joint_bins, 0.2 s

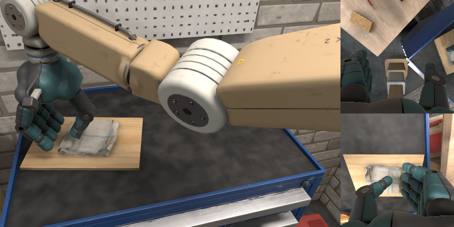R joints 54 20 49 18 -102 -29, 675 -315 1023, 0 -1 -100, 86 52 -1, 26, tips 0 -28 181, 43 24 184, 14 24 184, -14 24 184, -43 24 184. L joints 72 -7 43 9 -110 117, 652 -24 1134, 0 0 -100, 0 -100 0, 156, tips 0 97 180, 43 -93 183, 14 -93 183, -14 -93 183, -43 -93 183. Torso joints 674. Camera 230 3 1456, 38 -70 -61, -87 -50 4

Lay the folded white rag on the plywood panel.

128 128 127 128 128 128 43 128 128 128 128 128 128 128 128 128 128 128 128 128 128 128 128 128 127 128 128 128 255 128 128 128 128 128 128 128 128 128 128 128 128 128 128 128 128
